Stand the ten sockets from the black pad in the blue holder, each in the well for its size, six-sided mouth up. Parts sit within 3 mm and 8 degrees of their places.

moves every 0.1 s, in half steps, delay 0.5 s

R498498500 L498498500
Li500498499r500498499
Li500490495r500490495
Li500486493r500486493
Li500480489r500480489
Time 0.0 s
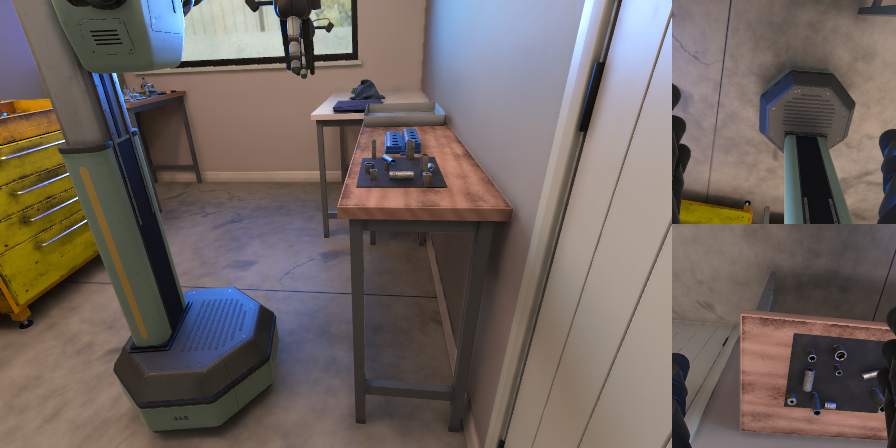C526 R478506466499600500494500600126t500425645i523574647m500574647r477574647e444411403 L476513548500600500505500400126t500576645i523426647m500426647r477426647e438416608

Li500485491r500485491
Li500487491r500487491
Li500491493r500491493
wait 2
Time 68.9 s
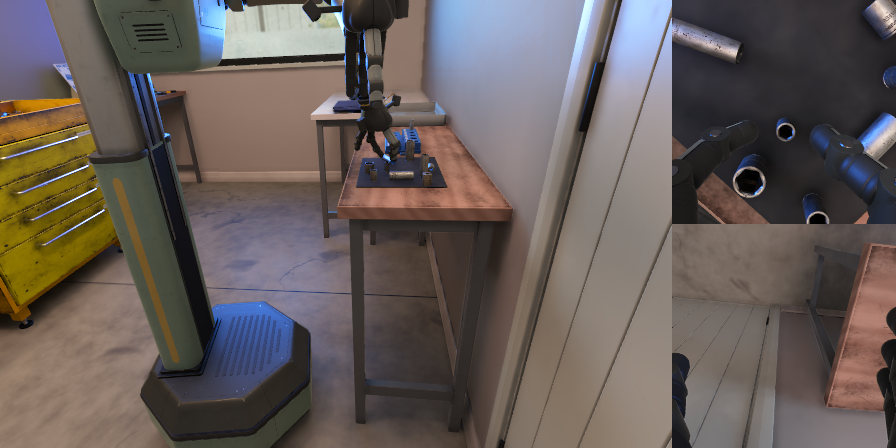C526 R512515404499600500494500600126t500425645i523574647m500574647r477574647e464423352 L532566496530593520554500416034t500527645i523398629m500475646r477398629e501460542

L498500502
L498508502t500496500m500504500
L496516499t500495500m500505500
L496520499t500495500
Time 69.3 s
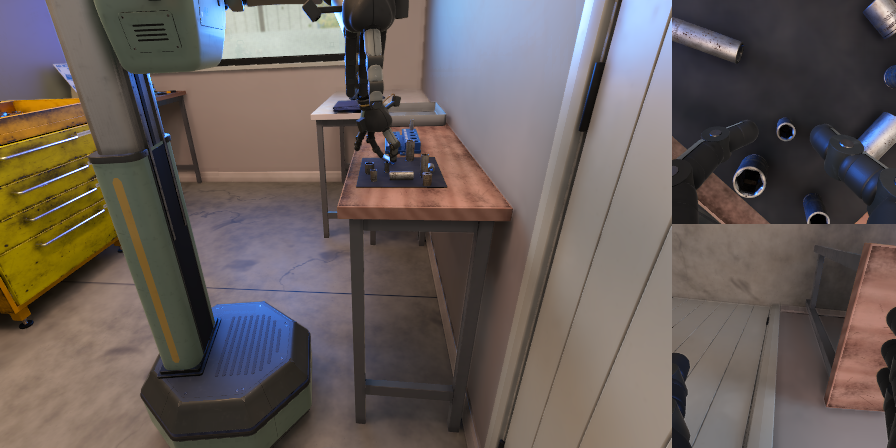C526 R512515404499600500494500600126t500425645i523574647m500574647r477574647e464423352 L532566496530593520554500416034t500527645i523398629m500475646r477398629e501460543

L496520499t500495500m500505500
L498516502t500495500m500505500
L498508502t500495500m500505500
Lt500495500m500505500
Lt500495500m500505500
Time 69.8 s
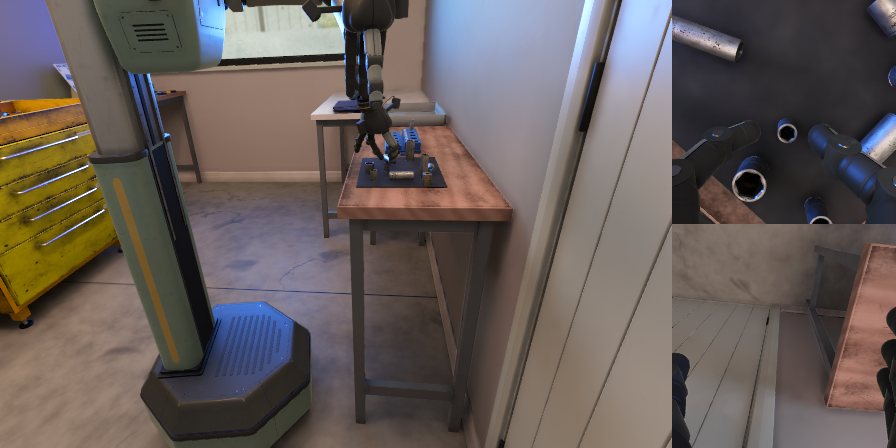C526 R512515404499600500494500600126t500425645i523574647m500574647r477574647e464423352 L532568496530593520554500416029t500525645i523398629m500477646r477398629e501461542

Lt500495500m500505500
Lt500495500m500505500
Lt500492497i500502502m500512495r500502502
Lt500484492i500505504m500525486r500504504
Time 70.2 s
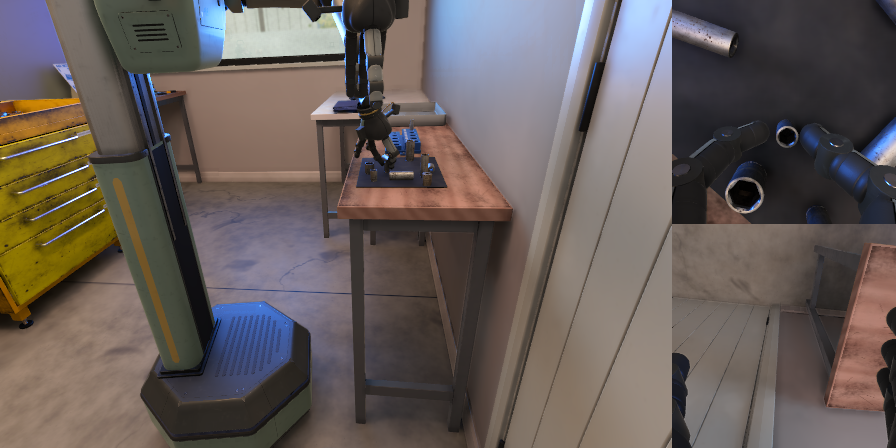C526 R512515404499600500494500600126t500425645i523574647m500574647r477574647e464423352 L532571496530593520554500416018t500519645i523398629m500483646r477398629e501463541

Lt500478488i500506505m500535478r500506505
Li500506505m500533479r500506505
Lt500478489i500506505m500534480r500506505
Li500506505r500506505
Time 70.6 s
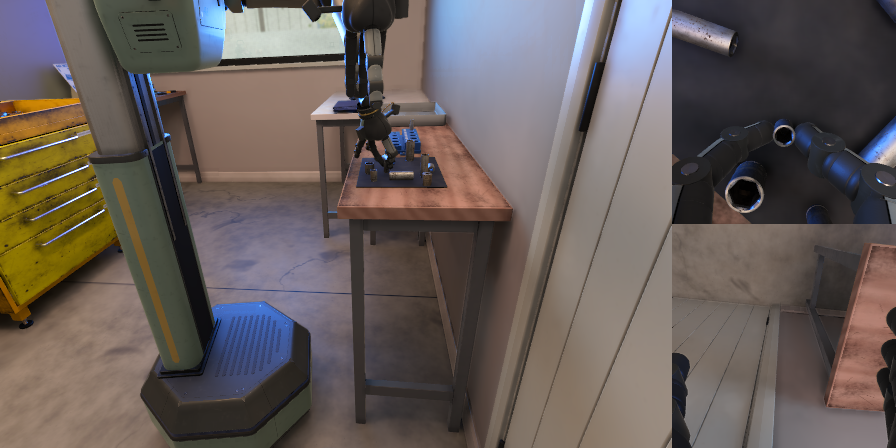C526 R512515404499600500494500600126t500425645i523574647m500574647r477574647e464423352 L532571496530593520554500416011t500515645i523398629m500486647r477398629e501463541

Lt500478489i500506505r500507505
hold
hold
Lr500504502
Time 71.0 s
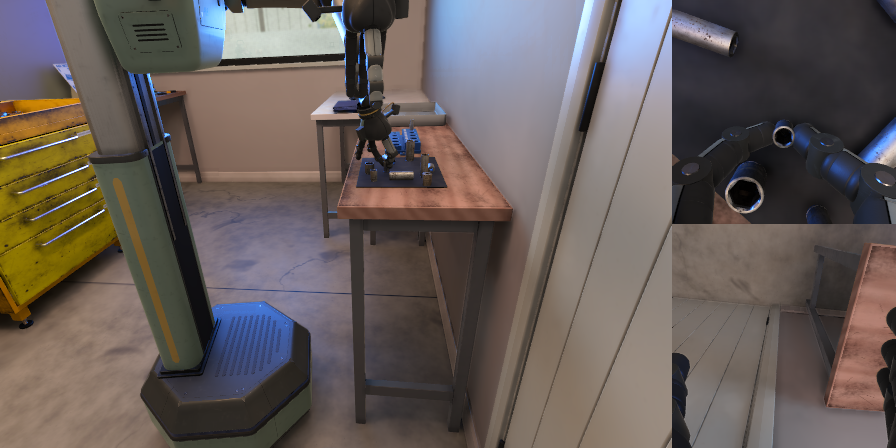C526 R512515404499600500494500600126t500425645i523574647m500574647r477574647e464423352 L532571496530593520554500416008t500514644i523404635m500488646r477403634e501463541

Lr500504503
L498496502i500499499r500505503
hold
Lr500499499
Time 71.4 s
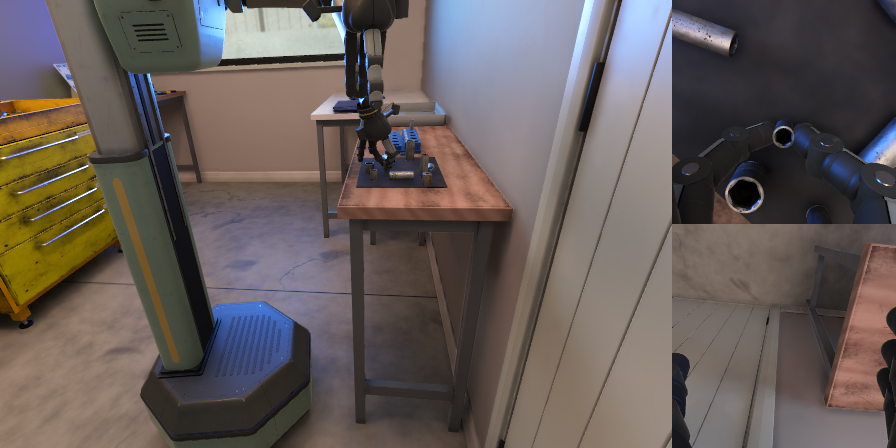C526 R512515404499600500494500600126t500425645i523574647m500574647r477574647e464423352 L532571496530593520554500416008t500513644i523411640m500488646r477411640e501463541

Lr500500499
Lr500501500
L498496502r500503502
L499482504r500505502
L502468513
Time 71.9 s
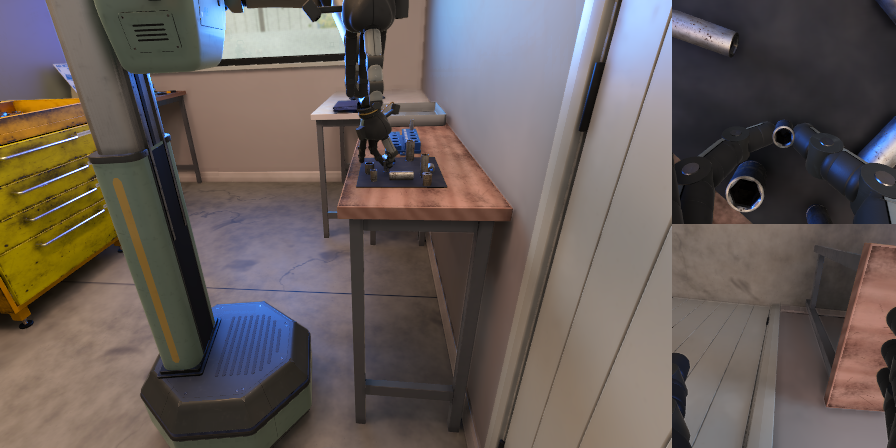C526 R512515404499600500494500600126t500425645i523574647m500574647r477574647e464423352 L532571496530593520554500416008t500513644i523414642m500488646r477416643e501463542

L505464539m500534479r500502501
L510466571r500502501
L517470592
L519476603
L520480609e473476589
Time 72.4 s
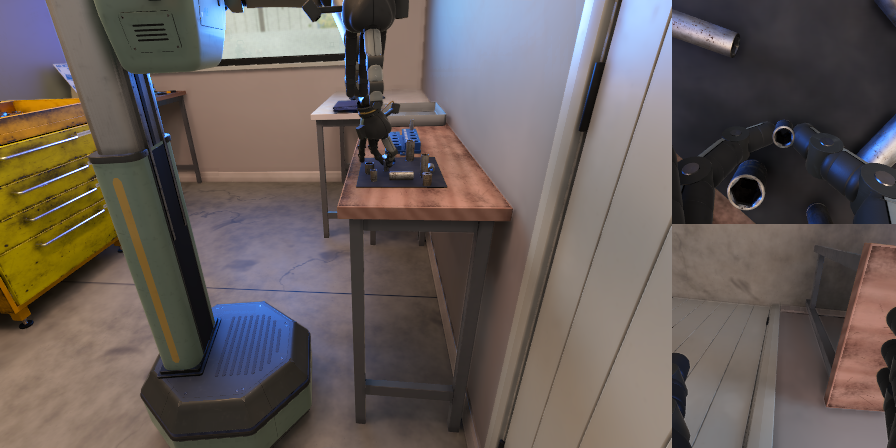C526 R512515404499600500494500600126t500425645i523574647m500574647r477574647e464423352 L532570496530593520554500416008t500513644i523416643m500488646r477418644e501462542

L520484609e467476586
L518486607
L520488609
L520490605
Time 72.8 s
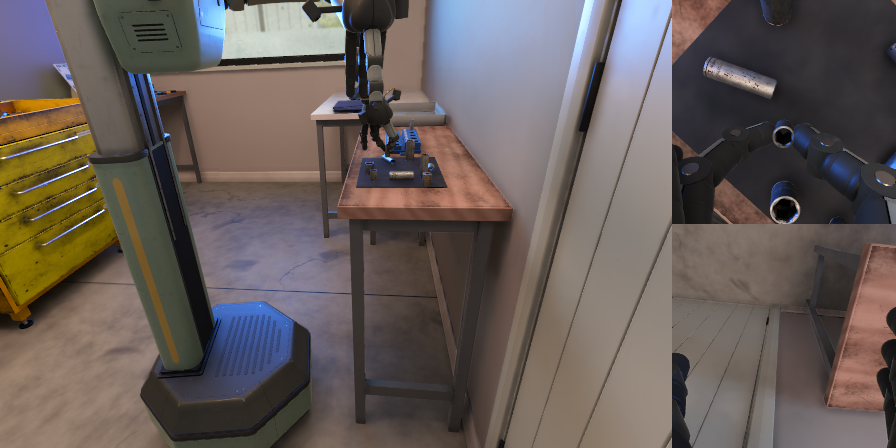C526 R512515404499600500494500600126t500425645i523574647m500574647r477574647e464423352 L535563508530593520554500416008t500513644i523416643m500488646r477422645e499456555

L521490611
L520494607
L519496605498500500500
L519496605e456518553
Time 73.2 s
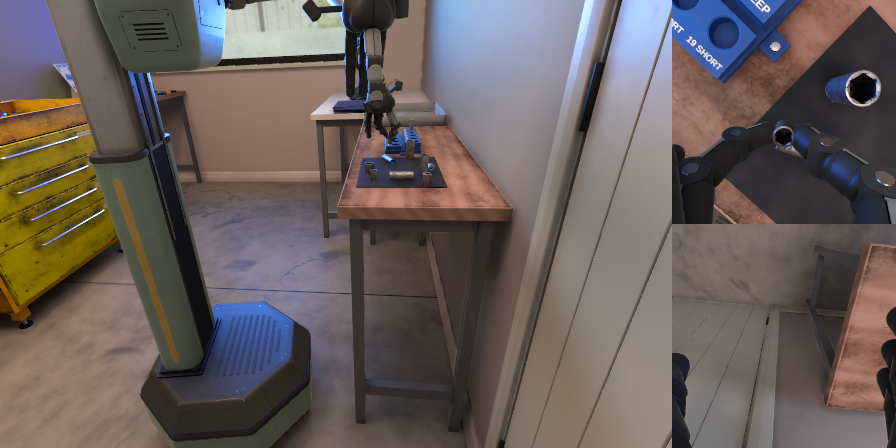C526 R512515404499600500494500600126t500425645i523574647m500574647r477574647e464423351 L540559532530593520554500416008t500513644i523416643m500488646r477422645e492452574

L520498609e460518546
L520504607
L521504603
L517510592
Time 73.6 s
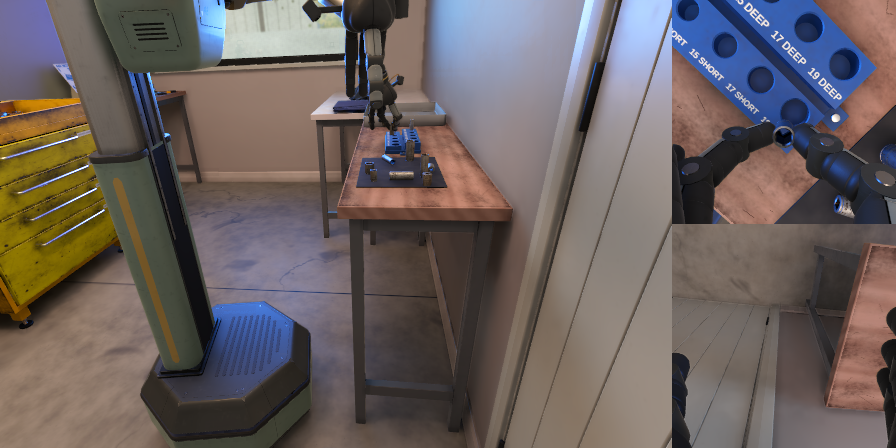C526 R512515404499600500494500600126t500425645i523574647m500574647r477574647e464423351 L545558555530593520554500416008t500513644i523416643m500488646r477422645e482451589

L513514577e490524512
L507518552e497528508
L503520527
L500512510
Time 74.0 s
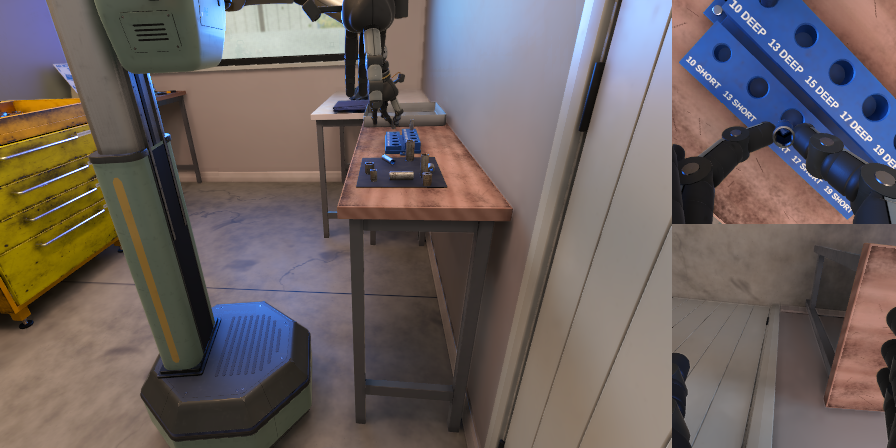C526 R512515404499600500494500600126t500425645i523574647m500574647r477574647e464423351 L550558578530593519554500416008t500513644i523416643m500488646r477422645e473453599

hold
hold
hold
hold
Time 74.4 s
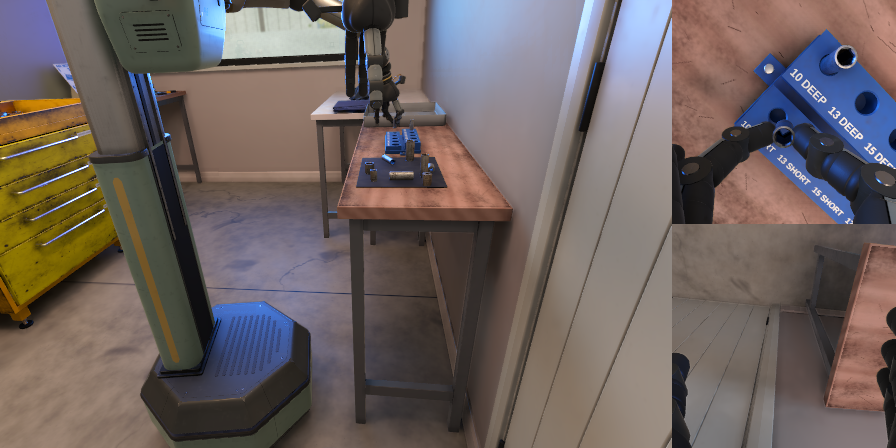C526 R512515404499600500494500600126t500425645i523574647m500574647r477574647e464423351 L553561595530593519554500416008t500513644i523416643m500488646r477422645e469457603

hold
hold
L498498498
hold
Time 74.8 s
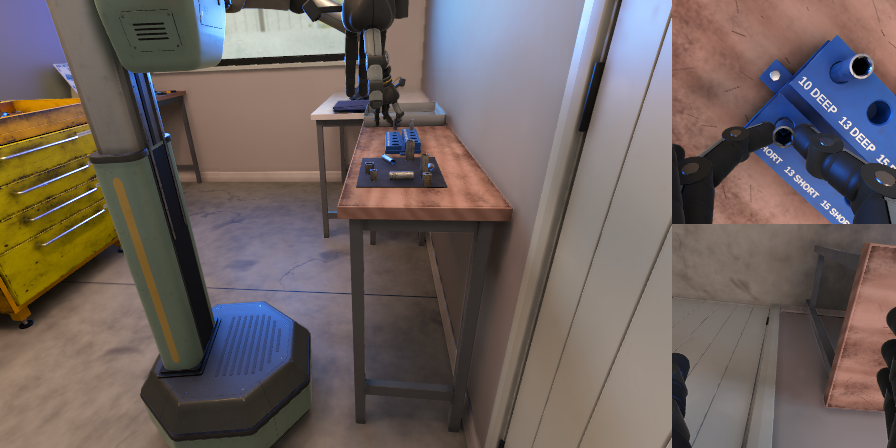C526 R512515404499600500494500600126t500425645i523574647m500574647r477574647e464423351 L553563597530593519554500416008t500513644i523416643m500488646r477422645e469458603

L498498498
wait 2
L498500500502500502500
L498504498505500505500
L499506496508500503500
L499508496
L498508500
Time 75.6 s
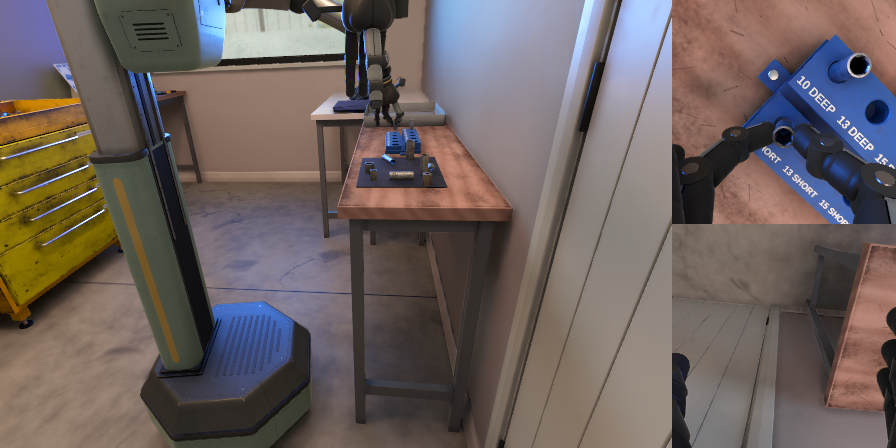C526 R512515404499600500494500600126t500425645i523574647m500574647r477574647e464423351 L553563596530593519554500416008t500513644i523416643m500488646r477422645e470458603

L498508502
L498506502
L498506500
L498508500
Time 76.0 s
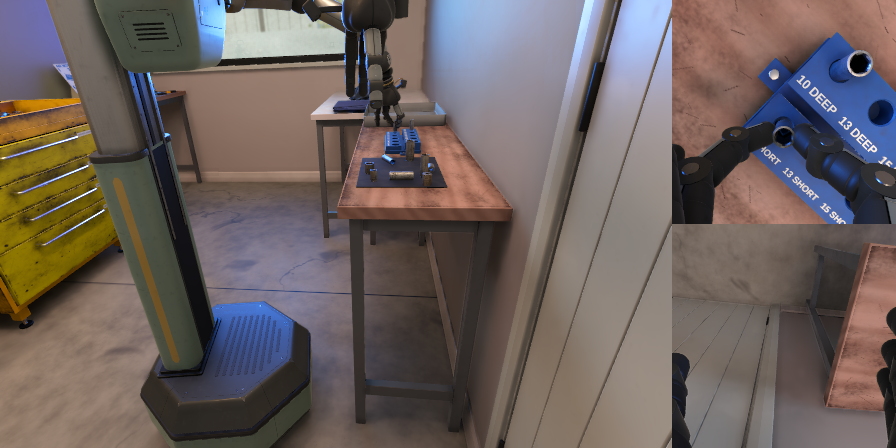C526 R512515404499600500494500600126t500425645i523574647m500574647r477574647e464423351 L553564596528593522554504416008t500513644i523416643m500488646r477422645e472458601

L498508500
L498508500
L498506500
L498504500
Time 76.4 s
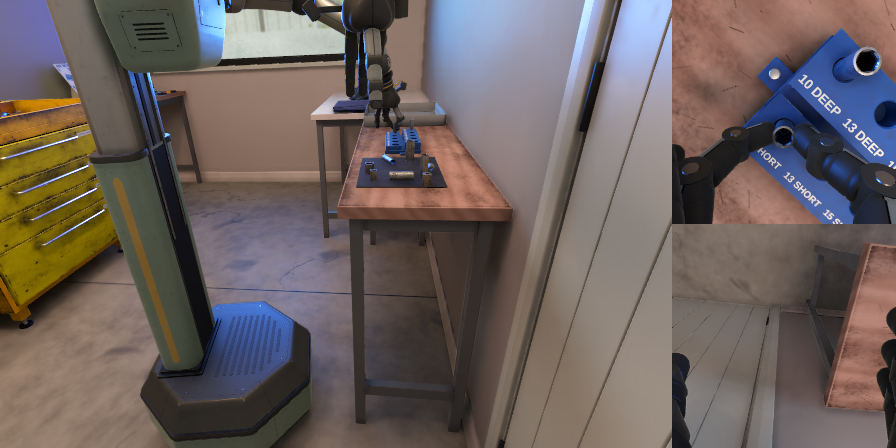C526 R512515404499600500494500600126t500425645i523574647m500574647r477574647e464423351 L553566596528593523554504416008t500513644i523416643m500488646r477422645e472459600

hold
hold
Lt500484493i500497498m500527486
Lt500494498i500499499m500510496
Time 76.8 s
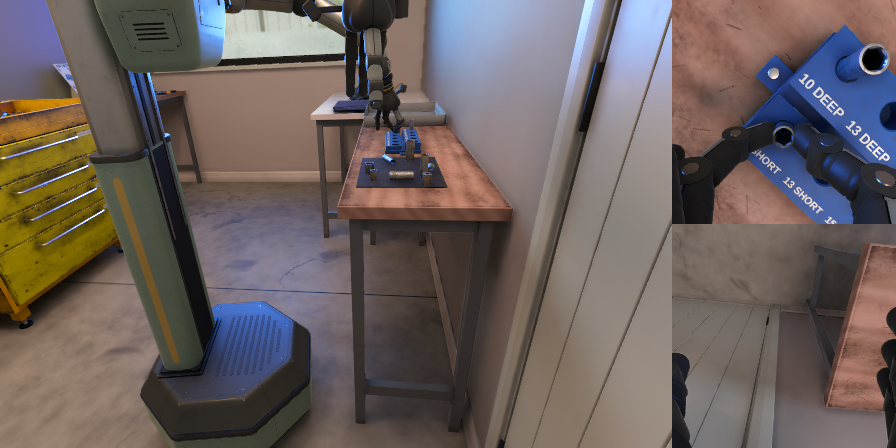C526 R512515404499600500494500600126t500425645i523574647m500574647r477574647e464423351 L554568596528593523554504416008t500513644i523416643m500488646r477422645e473461600

L496500499t500501500i500499500m500500501
Lm500500499
Lt500502500i500498499m500501499
L498496500m500501499
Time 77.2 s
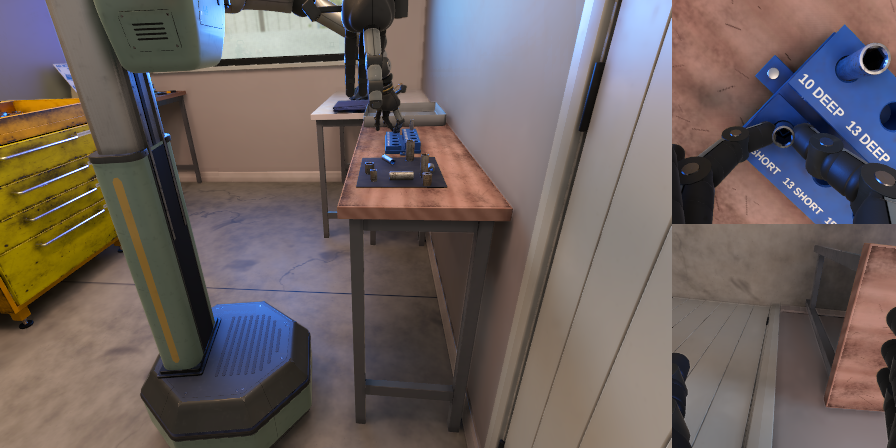C526 R512515404499600500494500600126t500425645i523574647m500574647r477574647e464423351 L554568596529593523554504416008t500513644i523416643m500488646r477422645e473461600

L498482498t500505500i500496498m500498499r500495498
L497468493t500509500i500492495m500494499r500489494
L490462474500502500500t500512501i500494496m500489500r500486492
L484464451t500511501i500489492m500490501r500484489
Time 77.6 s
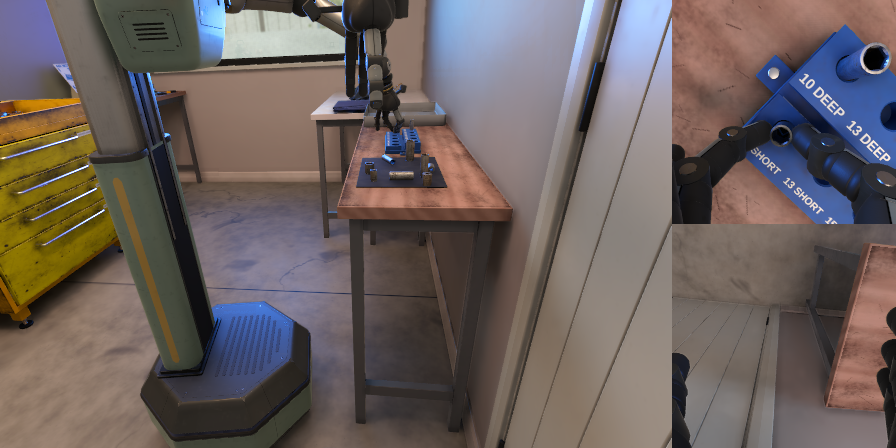C526 R512515404499600500494500600126t500425645i523574647m500574647r477574647e464423352 L553568596529593523554504416011t500514644i523416643m500485647r477422645e473461600

L478472425500504500500i500493495r500487491
L475480408500506500500t500504500i500489491m500497500r500490492
L471486398498508500500r500494495
L469488395498508500500i500493494r500496497
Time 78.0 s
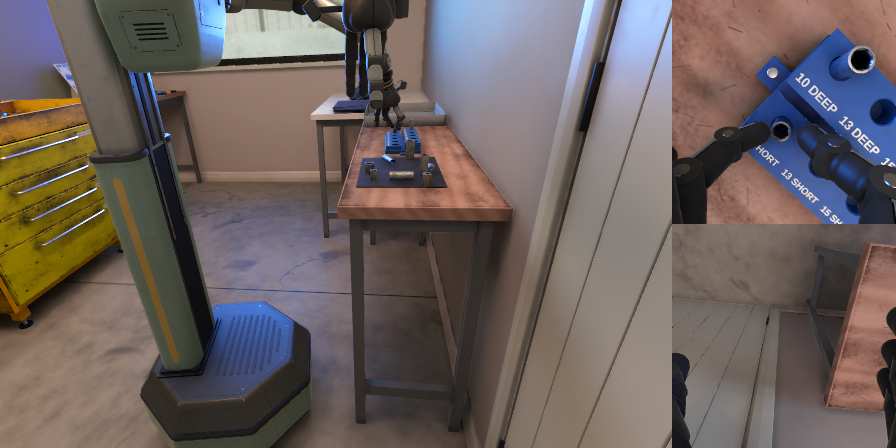C526 R512515404499600500494500600126t500425645i523574647m500574647r477574647e464423351 L553564595528593523554504416020t500520644i523412641m500482646r477416642e472459600

L469492397500506500500i500496496e532490465
L469494397500506500500i500496497
L471494398498506500500
L471496398498506500500
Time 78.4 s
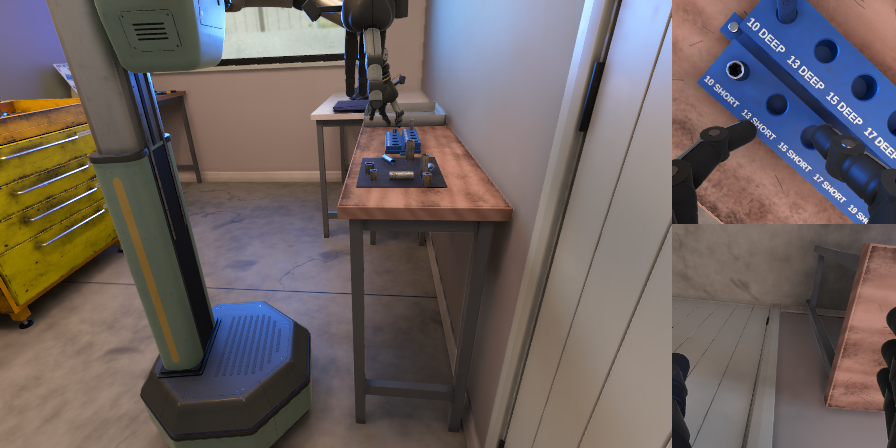C526 R512515404499600500494500600126t500425645i523574647m500574647r477574647e464423351 L549559578529593521551504414037t500528645i523403634m500474647r477401632e473456600

L469498397498506500500
L471500400500508500500
L471500398500508500500
L471500398498506500500
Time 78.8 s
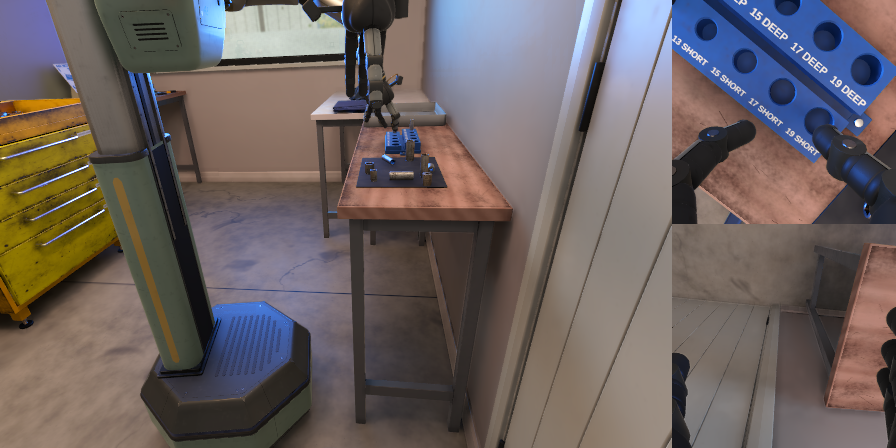C526 R512515404499600500494500600126t500425645i523574647m500574647r477574647e464423352 L542558556531593519546503411038t500529645i523398630m500473647r477397629e479455594

L469502397498506500500e540504422
L471504400498506500500e540492409
L471506400500508500500e535486401
L471508400500508500500e529500403
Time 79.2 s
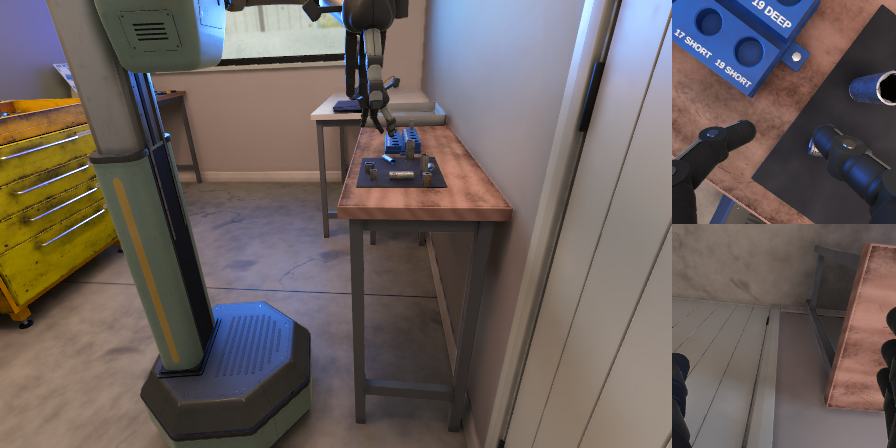C526 R512515404499600500494500600126t500425645i523574647m500574647r477574647e464423352 L536558533532593517542502409038t500529645i523397629m500473647r477397629e487456583

L471508400498506500500e521498404
L470512402498506500500e516494397
L476516417498506500500e509502412
L480516428498506500500e504512432
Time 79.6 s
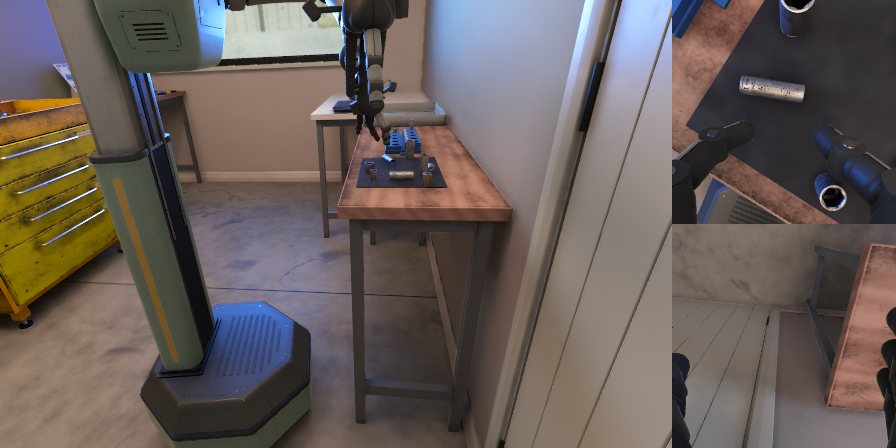C526 R512515404499600500494500600126t500425645i523574647m500574647r477574647e464423352 L530558511533593514537501407038t500529645i523397629m500473647r477397629e496456566

L483520455e502524456
L490518474
L493510491
hold
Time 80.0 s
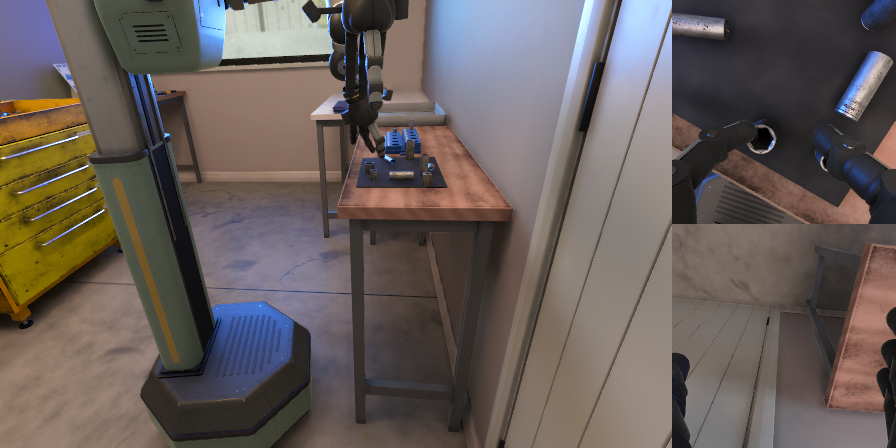C526 R512515404499600500494500600126t500425645i523574647m500574647r477574647e464423351 L524561489534593512533501405038t500529645i523397629m500473647r477397629e501454544

L498498502
hold
hold
hold
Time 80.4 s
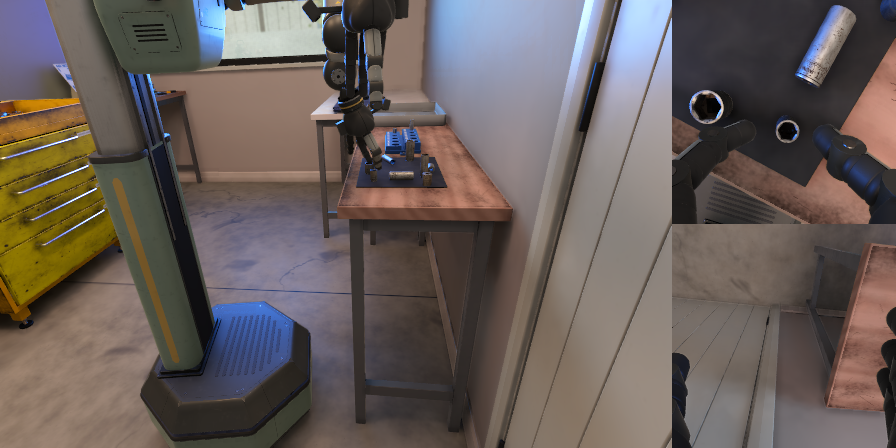C526 R512515404499600500494500600126t500425645i523574647m500574647r477574647e464423352 L521565480534593511531500405038t500529645i523397629m500473647r477397629e501458533

L499500504
hold
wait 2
L498506502t500497500m500503500
L496516501t500493500m500507500
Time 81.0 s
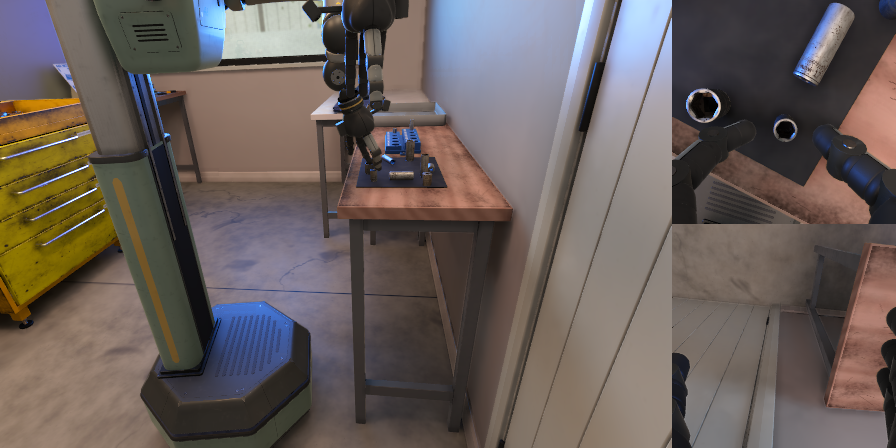C526 R512515404499600500494500600126t500425645i523574647m500574647r477574647e464423352 L521565479534593511531500405038t500529645i523397629m500473647r477397629e501458532

L496522499t500490500m500510500
L496522499t500488500m500511500
L498514502t500494500m500505500
L498506502t500494498i500502502m500510497r500501501
Lt500486494i500506505m500522490r500504503
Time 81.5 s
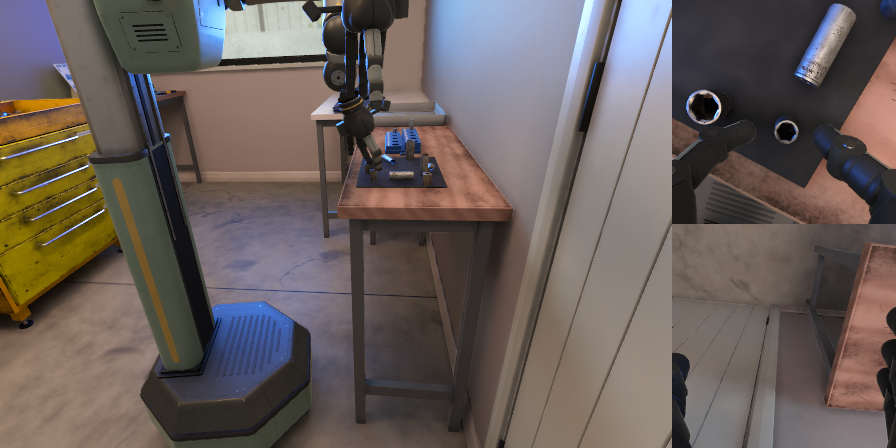C526 R512515404499600500494500600126t500425645i523574647m500574647r477574647e464423352 L522566480534593511531500405037t500529645i523397629m500474647r477397629e501459533

Lt500478490m500533482r500507506
Lt500478489i500506505m500532481r500506505
Lt500478489i500506505m500532481r500506505
Li500506505r500506505
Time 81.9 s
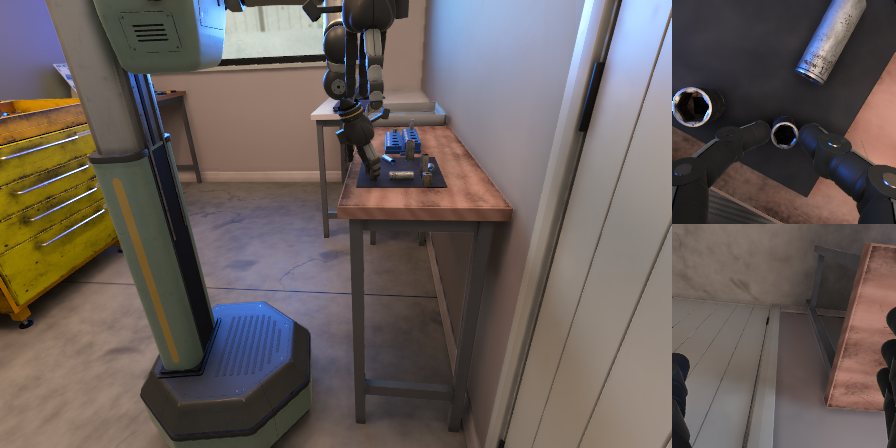C526 R512515404499600500494500600126t500425645i523574647m500574647r477574647e464423352 L521571479534593511531500405016t500518645i523397629m500484647r477397629e501462532

Li500507505r500506504
L498496502t500479490
L499482504r500504502
L501466508i500503502r500505503
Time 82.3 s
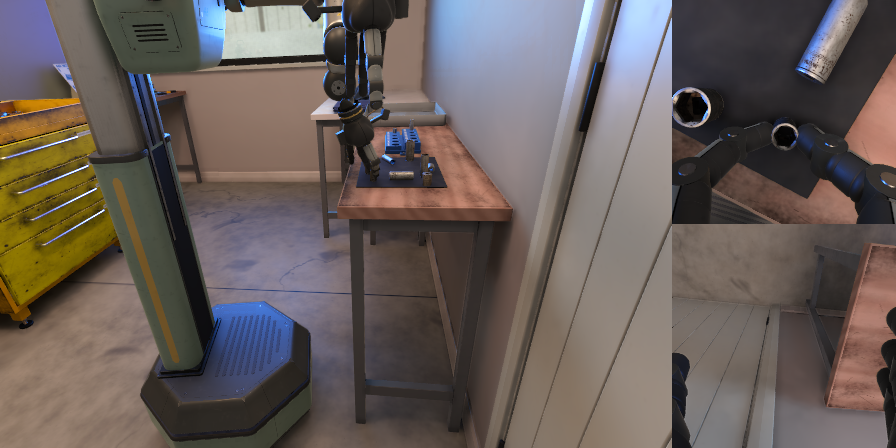C526 R512515404499600500494500600126t500425645i523574647m500574647r477574647e464423352 L521571479534593511531500405012t500516644i523403634m500487646r477403634e501462531

L507456532r500506503
L514454561500498500500r500506503
L522460585
L524470595500496500500r500505502
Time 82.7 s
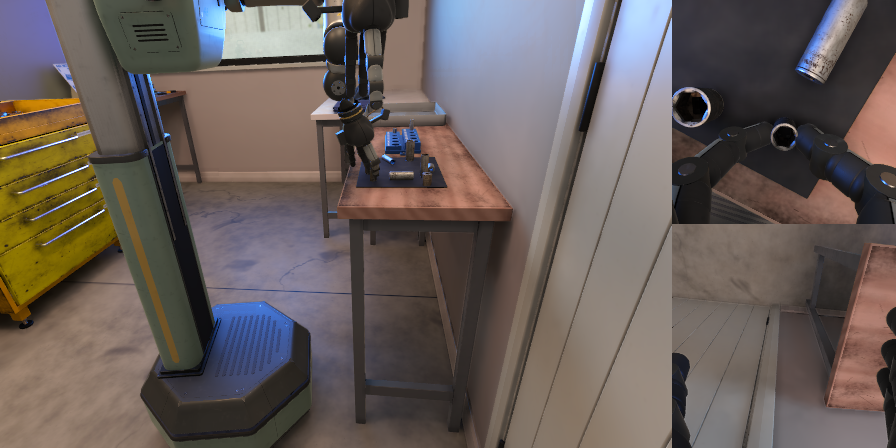C526 R512515404499600500494500600126t500425645i523574647m500574647r477574647e464423352 L521571479534593511531500405011t500516644i523410640m500486646r477410639e501462531

L527476602500496500500
L527482602500496500500
L526486606500496500500e473482589
L527488604e467480586
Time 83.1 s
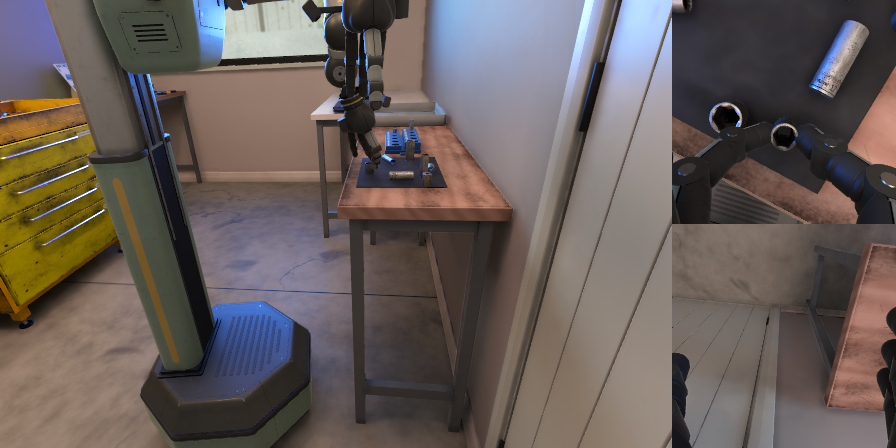C526 R512515403499600500494500600126t500425645i523574647m500574647r477574647e464423352 L523563486534593511531500405011t500516644i523413641m500486646r477416642e501456539

L527490602500496500500
L527494604
L527496602500496500500
L527496602500496500500
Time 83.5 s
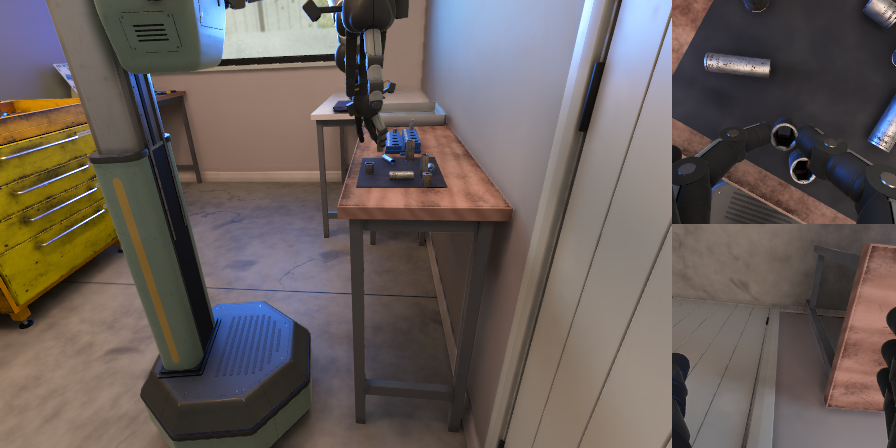C526 R512515404499600500494500600126t500425645i523574647m500574647r477574647e464423352 L529558507534593512534500406011t500516644i523413642m500486646r477421644e497450559

L527498604500496500500e454512567
L527500602e455520561
L527502604500496500500e456518553
L527504604e465514541
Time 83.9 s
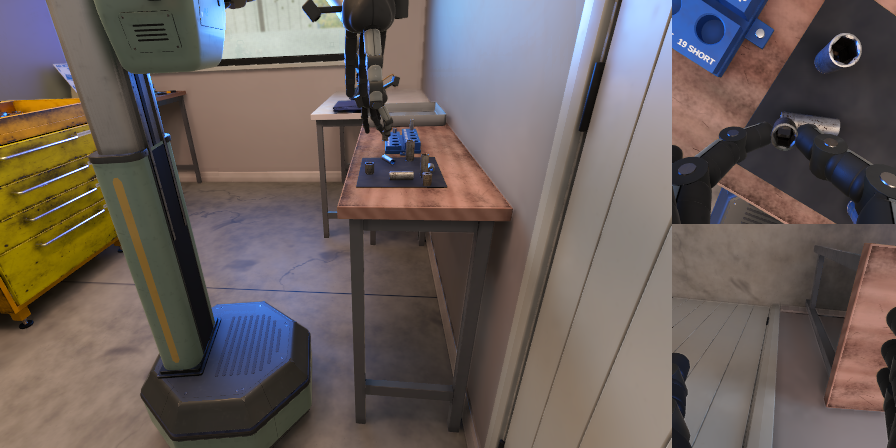C526 R512515404499600500494500600126t500425645i523574647m500574647r477574647e464423351 L536556529533593513536500407011t500516644i523413642m500486646r477421644e489447577

L525508600500496498500
L528512598500496498500e473528530
L522516585500496500500
L518520574
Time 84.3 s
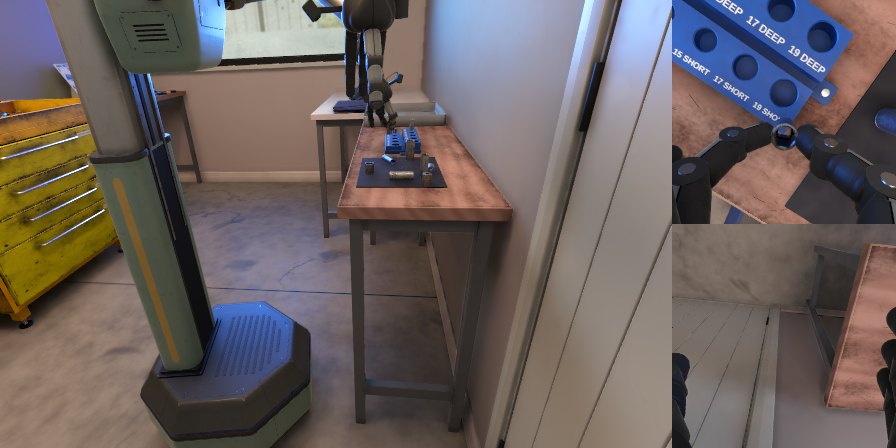C526 R512515404499600500494500600126t500425645i523574647m500574647r477574647e464423351 L542556552533593514538500408011t500516644i523413642m500486646r477421644e480449592

L512520547
L506518525
L501510508
L498502500500498498500
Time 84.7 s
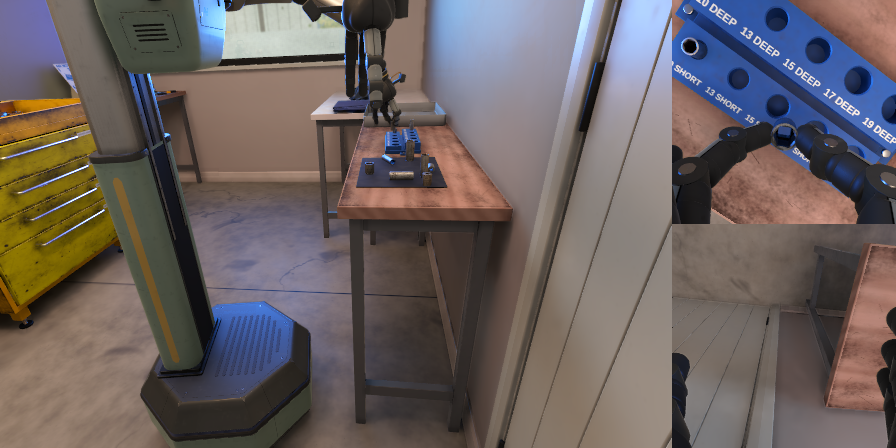C526 R512515404499600500494500600126t500425645i523574647m500574647r477574647e464423351 L549558573533593515541500409011t500516644i523413642m500487646r477421644e472453600

hold
hold
hold
hold
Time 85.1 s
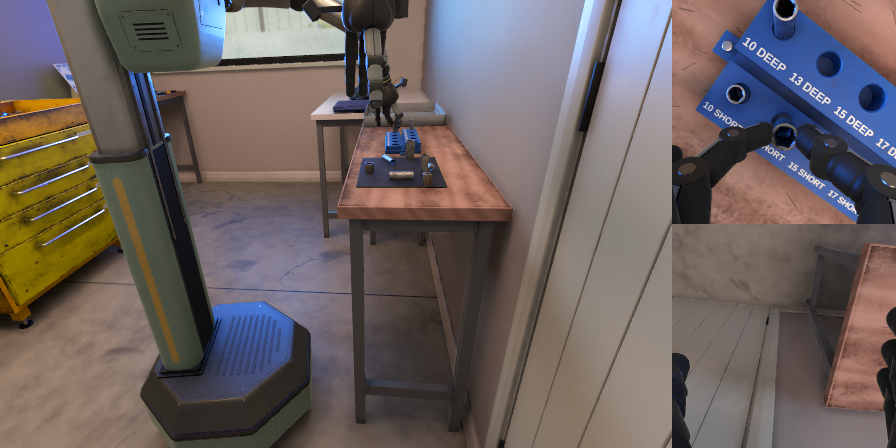C526 R512515404499600500494500600126t500425645i523574647m500574647r477574647e464423351 L552562585532594515542500409011t500516644i523413642m500487646r477421644e470457602

hold
L496498497
hold
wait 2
L498500500502500502500
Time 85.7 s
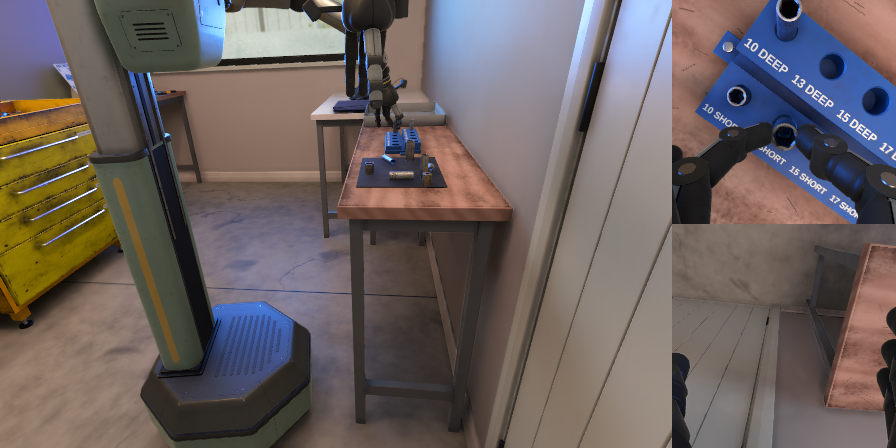C526 R512515404499600500494500600126t500425645i523574647m500574647r477574647e464423351 L552563585533593515543500410011t500516644i523413642m500487646r477421644e470457602

L500504500506500503500
L500506498506500503500
L500508498
L498508500
L498510500
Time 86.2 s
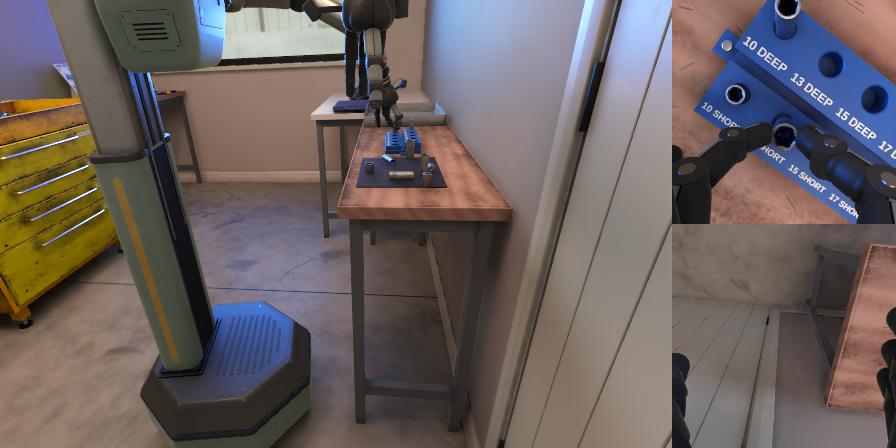C526 R512515404499600500494500600126t500425645i523574647m500574647r477574647e464423351 L552563585533593515543500410011t500516644i523413642m500487646r477421644e470457602

L498508500
L498510500
L498510500
L498510500
